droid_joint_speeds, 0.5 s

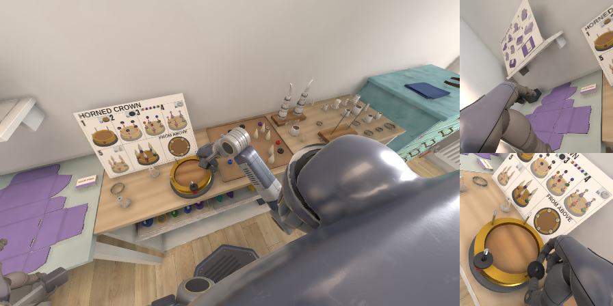R joints 63 17 -63 120 24 -90 4, 430 -182 100, -2 10 -99, 98 18 0, 16, tips 17 25 107, 17 68 108, 6 45 63, -10 43 56, -22 42 51. L joints -81 29 126 141 22 -66 -44, 400 329 202, 54 17 -83, -79 -24 -56, 96, tips 15 12 123, 21 -106 124, 4 -106 125, -13 -107 122, -28 -104 102. Torso joints 559. Base. Head -37 52. Camera 93 -46 634, 50 -37 -78, -60 -80 0

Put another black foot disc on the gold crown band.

[0.19, -0.35, -0.07, -0.12, -0.19, 0.20, -0.35, 0.85, 0.000, -0.011, 0.004, -0.002, 0.013, 0.004, 0.000, 0.000, 0.000, 0.000, 0.000, 0.000, 0.000, 0.000, 0.000, 0.00, 0.00, 0.00, 0.00, 0.00, 0.00, 0.00, 0.00, 0.000, 0.000, 0.000, 0.000, 0.000, 0.000, 0.000, 0.000, 0.000, 0.000, 0.000, 0.000, 0.000, 0.000, 0.000, 0.000, 0.000, 0.000, 0.000, 0.00, 0.00]
